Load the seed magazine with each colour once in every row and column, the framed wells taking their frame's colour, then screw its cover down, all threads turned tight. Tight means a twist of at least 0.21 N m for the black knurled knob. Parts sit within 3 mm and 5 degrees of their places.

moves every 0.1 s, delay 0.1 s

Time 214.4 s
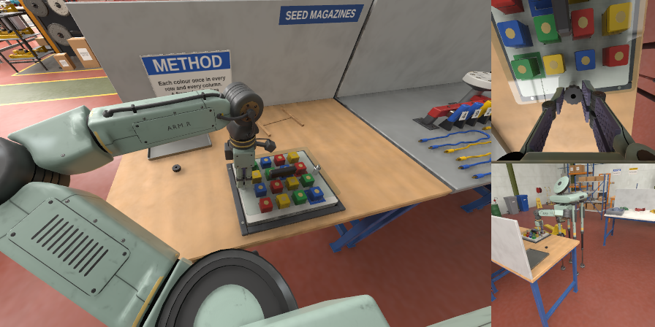C548 R498603329500600500502500400030e420545283

R500500500500556500500e497526512
R500500500500556500500
R500500500500556500500e499513506
R499500500500555500500e500505502
R499500500500556500500e501497499
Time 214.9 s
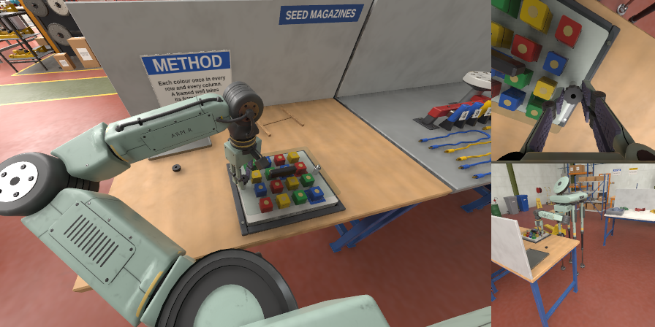C548 R498603329500600500417500445030e419557289

R500500501500556500500e500501501
R500500501500556500500e500499500
R500500501500555500500e500499500
R500500501500555500500e500497499
R500500501500555500500e500501501
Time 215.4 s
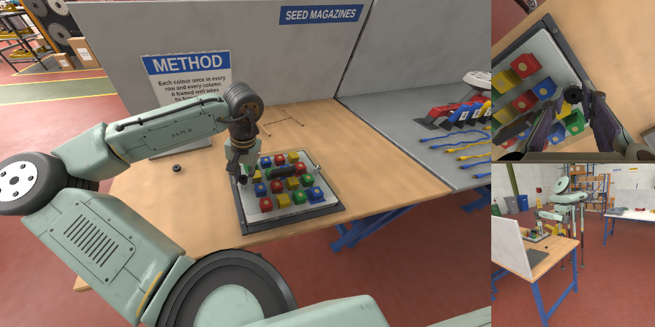C548 R498603329500600500410500543030e419557289

R500500501500555500500e500500500
R500500501500556500500e500503501
R500500501500555500500e500501500
R500500501500556500500e500502501
R500500501500557500500e500500500
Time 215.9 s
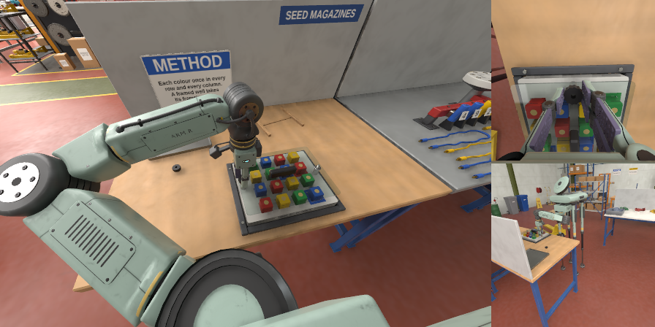C548 R498603329499600500480500598030e419558289

R501500501500557500500e500497499
R501500501500557500500e500499500
R501500500500556500500e500500500
R500500500500555500500e500501500
R501500500500556500500e500500500
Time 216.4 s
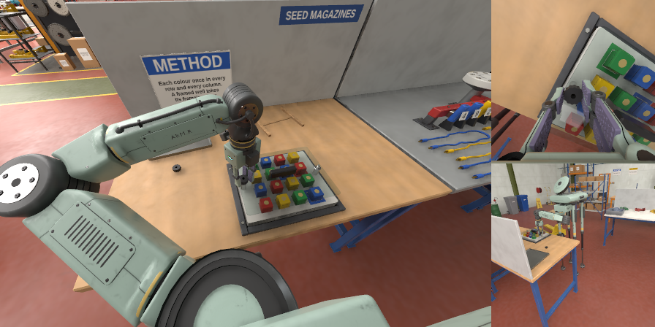C548 R498603329500600501580500560030e418558289

R501500500500555500500e500504502
R501500500500555500500e500501501
R500500500500557500500e500502501
R500500500500557500500e500512505
R500500500500553500500e501518508
